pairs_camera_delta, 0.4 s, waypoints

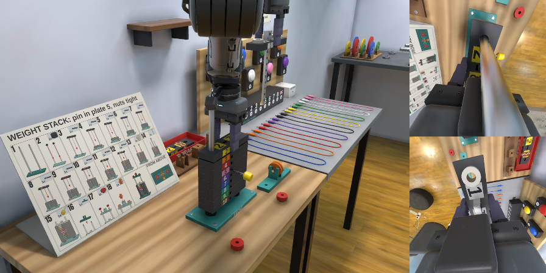R 179 -275 1024, 0 92 40, -81 -23 54, 47. L 51 16 921, 0 92 40, 81 23 -54, 47. Base. Camera 577, 0 -92 -40

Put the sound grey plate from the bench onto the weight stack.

R: position x=-1 y=-4 z=-1 rotation rx=+0.1 ry=-0.6 rz=+0.1 grip=-10 | L: position x=-1 y=+5 z=+3 rotation rx=+0.6 ry=-0.3 rz=-0.2 grip=+15 | base forward=+0 left=+0 turn_left=+0.0
